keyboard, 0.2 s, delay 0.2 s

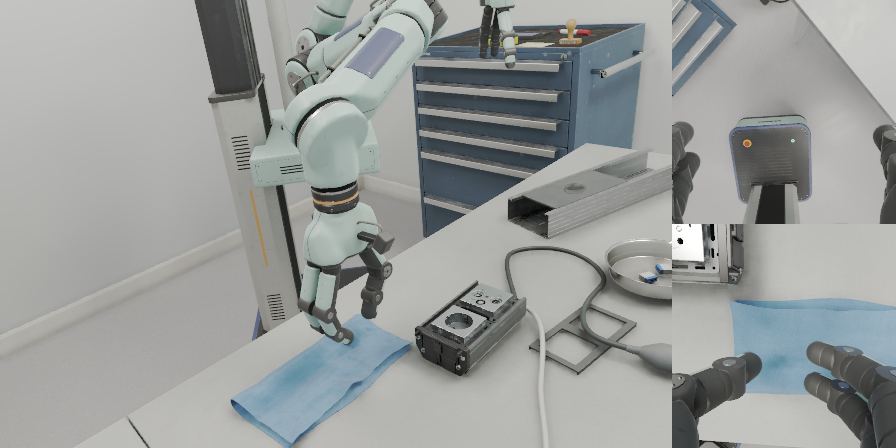R -34 445 624, 0 100 0, -73 0 -68, 38, tips 0 -31 177, 15 29 178, -15 30 178. L 386 246 1403, 0 100 0, 2 0 -100, 152, tips 0 92 177, 15 -91 178, -15 -91 178. Camera 1273, -6 43 90, 99 13 0

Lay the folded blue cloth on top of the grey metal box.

R> f16 w1
